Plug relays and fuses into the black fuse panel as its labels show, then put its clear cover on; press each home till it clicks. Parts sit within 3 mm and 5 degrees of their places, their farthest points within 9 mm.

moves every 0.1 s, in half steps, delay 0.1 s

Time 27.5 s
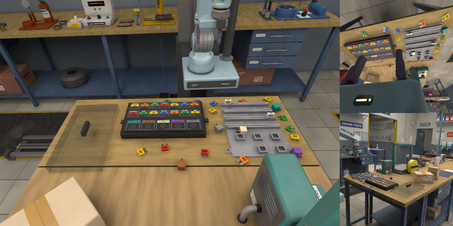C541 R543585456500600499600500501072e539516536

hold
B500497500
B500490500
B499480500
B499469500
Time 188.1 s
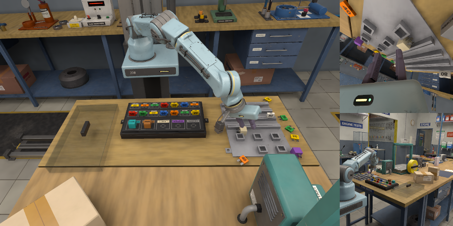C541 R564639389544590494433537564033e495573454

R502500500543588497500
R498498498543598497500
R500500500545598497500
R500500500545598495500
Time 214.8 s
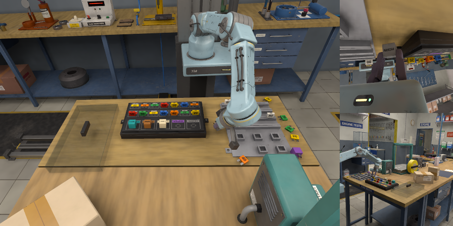C541 R538642395478586546409499458025e555563445

R482470502467506490500
R480472502465508490500e474412535
R479474504465508490500e472420537
R478474502463508488500
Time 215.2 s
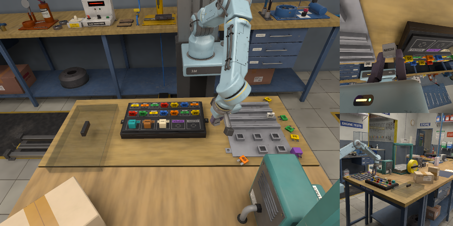C541 R534636396486596523407495464025e551544453

R480476502465508488500
R478482502465508490500
R478490502465508490500
R478496502465508490500
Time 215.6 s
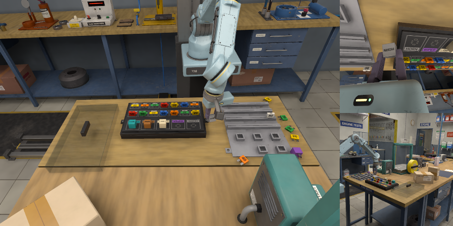C541 R529632397495600497404494471025e545532461

R478496502465508490500
R477496504465508490500
R480500502465508490500
R478502502463510492500
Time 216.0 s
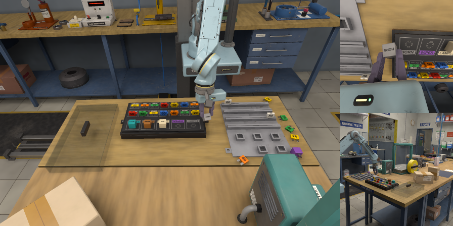C541 R524632397501596470402495479025e535524467

R478500502465510492500
R478502502465510492500
R478502502465510492500
R480504502464510494500
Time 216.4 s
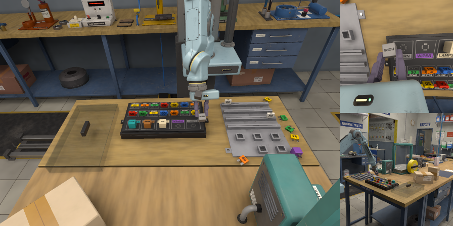C541 R519632398502584446401496489025e514523472

R480502502464510494500e396530515
R480506500464510494500e404538512
R480508500464510494500
R484512500466510496500e415558503
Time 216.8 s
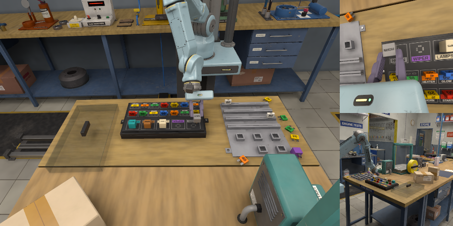C541 R514633398500567426400498498025e493531475

R490514501472506497500e426562500
R494514501484504498500e452544499
R498510500494502499500e480522496
Re496508498
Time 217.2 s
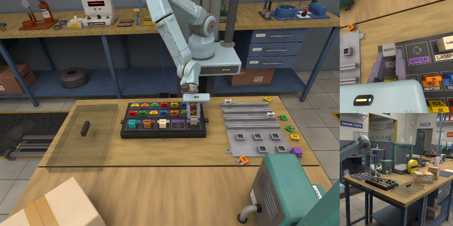C541 R513636398498557418400500502025e482540475

hold
hold
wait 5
R498502502
R498504502
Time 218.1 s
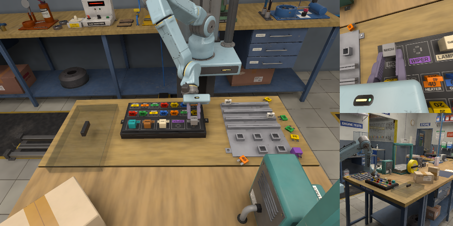C541 R513636398498557418400500502025e482541475

R498508502
R500510500
R500510500
R500510500e482518500
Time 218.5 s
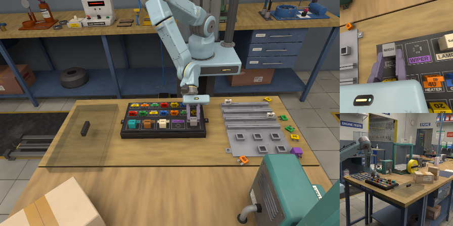C541 R513638398498557418400500502025e481542474

R500512500e478522502
R500514500e484518498
R500516500e492514495
R500518500e497514494
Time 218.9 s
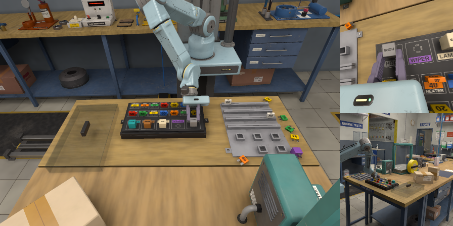C541 R512639398498556417400500502025e477546474

R500520500e499512494
R500524500e501512490
R500526498e503514488
R500528498e503512488
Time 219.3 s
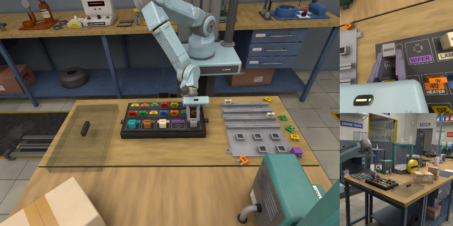C541 R512639398498555416400500502025e476547474

Re505510490
hold
hold
hold
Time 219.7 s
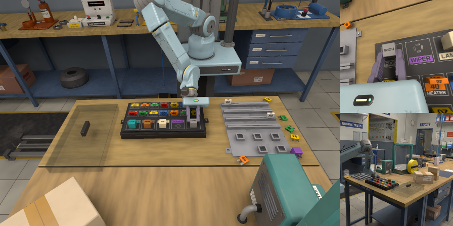C541 R512640398499555416400500502025e476548474

R500512500
R500504500506502499510
R498502500504500500505
R498502500
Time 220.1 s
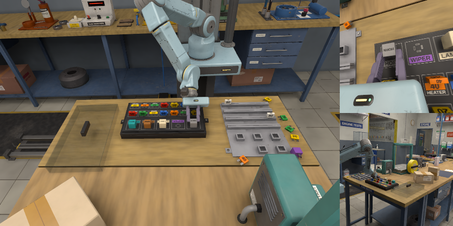C541 R512640398499556417400500502034e477547475

hold
hold
hold
R500480500
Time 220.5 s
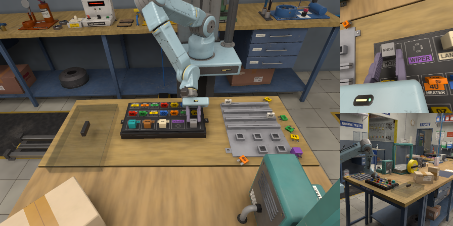C541 R512640398498557418400500502031e477547474

R500460500
R500442500
R498440500501496506503
R500460500500474536500
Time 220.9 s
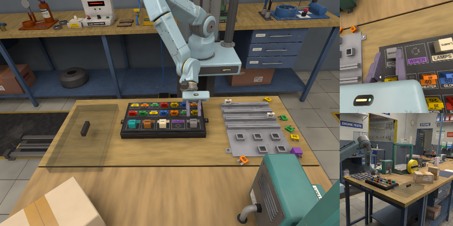C541 R512629398498557418400498501032e481536479

R500488500501452570500
R500502498501442585500e569464479
R500500500503438589500
R500498500503438589500
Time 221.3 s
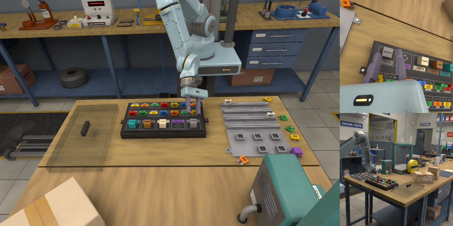C541 R512628398499556417420450467034e491530477

R498500500503440587500
R500500500503438589500
R502498498501442583500
R515490496502460559500
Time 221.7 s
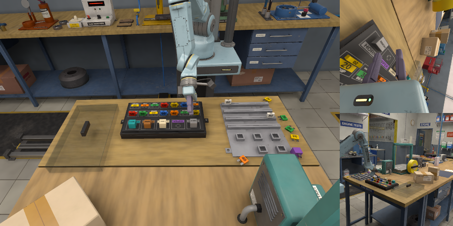C541 R512628398499557418488418444034e505525474

R531480489505478533500
R554484484508484523500
R571492477509482527500
R581502472509480529500
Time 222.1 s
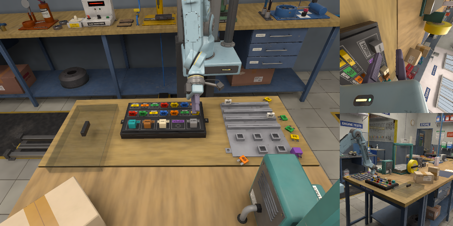C541 R523624395498560420525423441034e522521472

R583508473509480529500
R581512474509480527500
R583512475511478527500
R581512474511476529500
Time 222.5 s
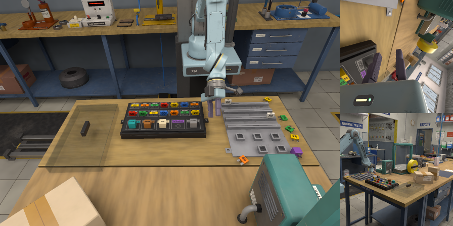C541 R541627389498566425550436442034e542523468

R579512472509476527500
R579514474509478527500
R579512474509478527500
R583514475509476525500
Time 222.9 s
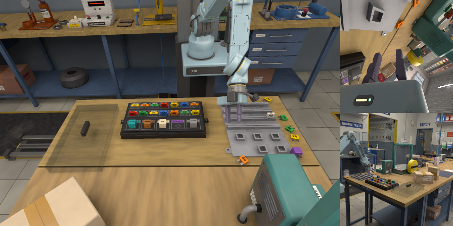C541 R560629383497570429572453450034e562528468

R579514474509476525500
R579514474509474525500
R583516475509474525500
R579516474509474525500
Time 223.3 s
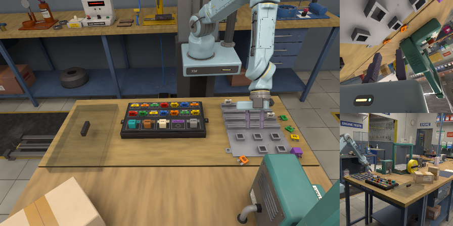C541 R577633378496575434588471462034e580536468

R579516472511474525500
R581516472512472523500
R579518474510472521500
R579518474510472523500
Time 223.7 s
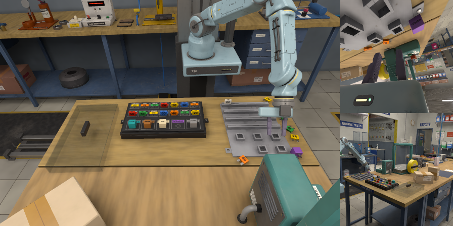C541 R593636373496579439597488478034e589544468

R579522474510474523500e526556487
R558524480508478517500e512548483
R535526488507482513500e506538485
R519518494
